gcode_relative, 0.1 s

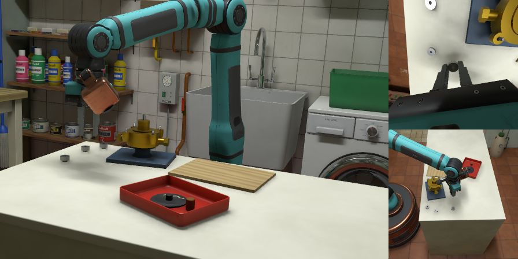R 666 -77 90, 1 0 -100, -64 77 0, 23. Camera 1495 763 351, -83 -52 -21, -54 84 6

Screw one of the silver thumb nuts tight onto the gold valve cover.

G91 G1 X-11.4 Y11.6 Z12.9 A0.0 B0.2 C11.8 S0.0
